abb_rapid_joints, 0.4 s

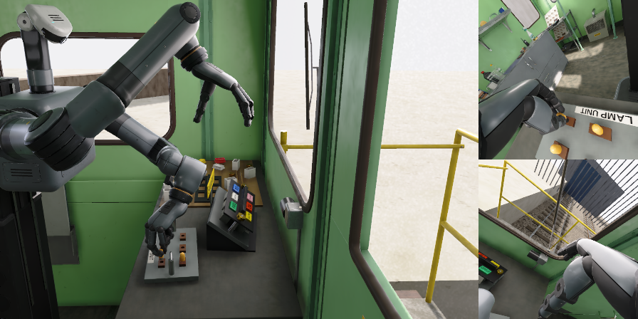R joints 80 65 -35 95 -108 100 -139, 562 -152 429, 0 0 -100, 100 0 0, 96, tips 17 -13 122, 29 106 123, 6 107 125, -18 107 121. L joints 48 19 -56 103 80 -79 -47, 393 -136 64, 0 -3 -100, 57 82 -3, 5, tips 17 -37 123, 25 -58 125, 6 -58 124, -14 -43 56. Torso joints 686. Base. Camera 655 -1095 639, -5 95 -31, 100 6 1
T_ROB_R: MoveAbsJ [80.2,64.7,-34.5,94.8,-107.8,99.7,-139.2], vmax, fine, tool0;
T_ROB_R: g_MoveTo 96.0;
T_ROB_R: Set_thumb [16.8,-12.7,121.9];
T_ROB_R: Set_index [29.1,106.0,123.5];
T_ROB_R: Set_middle [5.6,107.0,124.6];
T_ROB_R: Set_ring [-18.0,106.8,121.1];
T_ROB_L: MoveAbsJ [47.8,18.8,-55.6,102.7,80.2,-79.0,-47.1], vmax, fine, tool0;
T_ROB_L: g_MoveTo 4.6;
T_ROB_L: Set_thumb [17.3,-37.0,123.5];
T_ROB_L: Set_index [24.5,-58.3,124.6];
T_ROB_L: Set_middle [5.6,-57.7,124.0];
T_ROB_L: Set_ring [-13.5,-42.6,56.4];
Set_torso [685.9];
Set_base [0.0,0.0,0.0];

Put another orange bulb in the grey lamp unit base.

T_ROB_L: MoveAbsJ [47.0,18.8,-56.1,102.2,79.5,-77.9,-48.3], vmax, fine, tool0;
T_ROB_L: g_MoveTo 0.0;
T_ROB_L: Set_thumb [18.2,-43.6,121.4];
T_ROB_L: Set_index [24.5,-54.4,123.4];
T_ROB_L: Set_middle [5.6,-54.1,122.3];
T_ROB_L: Set_ring [-13.4,-42.6,56.3];
